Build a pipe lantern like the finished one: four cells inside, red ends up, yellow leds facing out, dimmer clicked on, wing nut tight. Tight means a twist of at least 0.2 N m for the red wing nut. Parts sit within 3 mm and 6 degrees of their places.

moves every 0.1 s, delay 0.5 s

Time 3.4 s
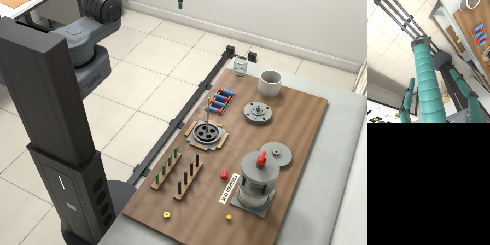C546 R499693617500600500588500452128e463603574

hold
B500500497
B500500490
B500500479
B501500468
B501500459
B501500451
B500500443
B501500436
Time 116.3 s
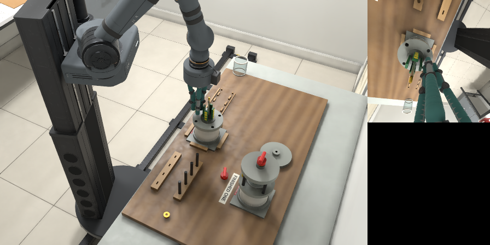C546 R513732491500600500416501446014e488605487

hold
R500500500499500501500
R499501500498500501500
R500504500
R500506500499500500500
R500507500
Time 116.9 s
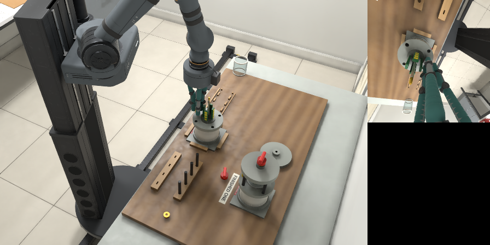C546 R514732491501600500416501446014e488605487

R500506500
R500504500
hold
hold
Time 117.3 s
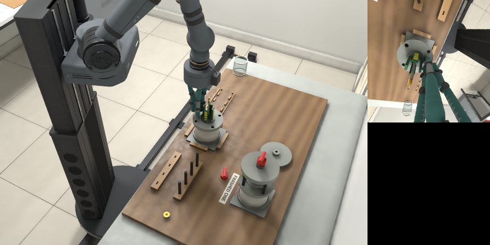C546 R513733491500600499416499446014e489606488

hold
R500504500
R500507500
R500510500
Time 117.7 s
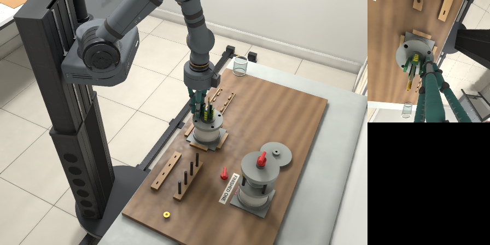C546 R513735491500600498416499446014e491607488

R500512500
R500512500
hold
hold
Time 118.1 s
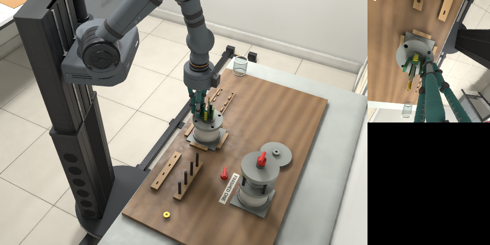C546 R513735491500600498416499446014e491607488

hold
R500508500
R500504500
R500500500
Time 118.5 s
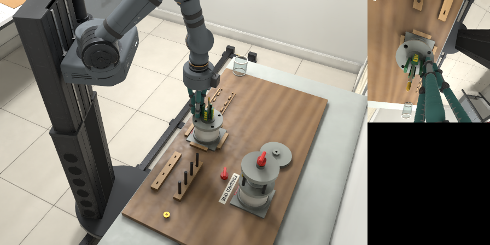C546 R513735491500600498416499446014e491608489

R500497500
hold
hold
hold
hold
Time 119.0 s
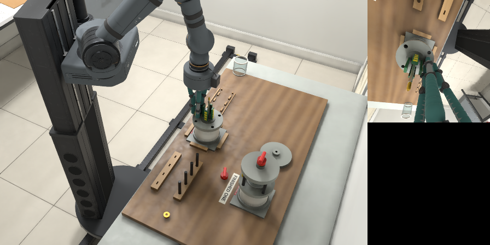C546 R513735491500600498416499446014e491608489

hold
R500500500
R500501500
hold
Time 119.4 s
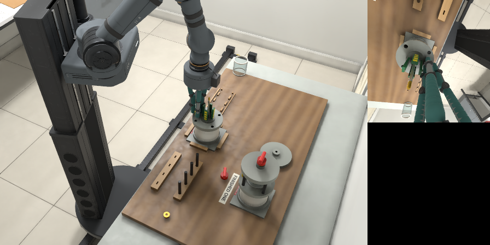C546 R513735491500600498416499446014e490607488

hold
hold
R500499500500500500510
R500500500500500500507
R500500500
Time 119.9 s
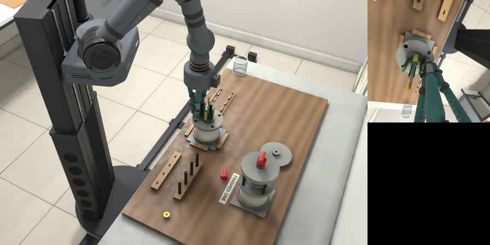C546 R513735491500600498416499446014e491607488

hold
hold
hold
hold
hold
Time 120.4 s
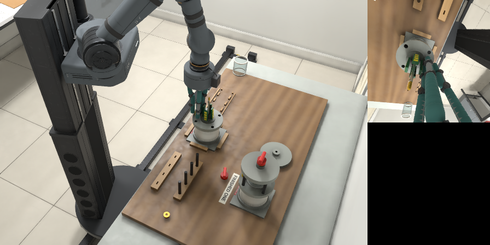C546 R513735491500600498416499446022e491607488

hold
hold
R500491500
R500483502
